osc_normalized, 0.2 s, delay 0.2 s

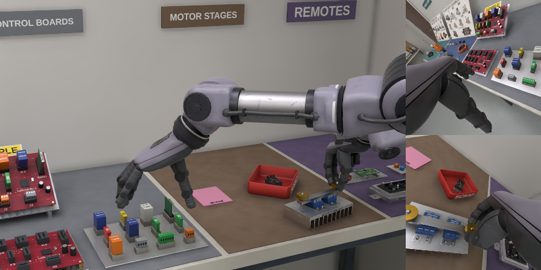R 283 -412 934, 1 0 -100, 46 -89 0, 17, tips 16 30 124, 22 62 125, 5 62 125, -12 43 56, -28 40 51. L 622 -17 1036, 0 0 -100, -100 0 0, 96, tips 15 12 123, 26 -105 124, 5 -106 125, -16 -106 122, -40 -102 103. Base. Camera 385 926 1483, 16 -94 -32, -99 -17 2

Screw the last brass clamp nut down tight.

[0.000, 0.000, 0.000, 0.000, 0.000, 0.000, 0.55, 0.000, -0.035, 0.008, 0.001, 0.024, 0.005, 0.000, 0.026, 0.006, 0.000, 0.000, 0.000, 0.000, 0.000, 0.000, 0.000, 0.000, 0.000, 0.000, 0.000, 0.000, -1.00, 0.000, 0.000, 0.000, 0.000, 0.000, 0.000, 0.000, 0.000, 0.000, 0.000, 0.000, 0.000, 0.000, 0.000, 0.000, 0.000, 0.000, 0.000]
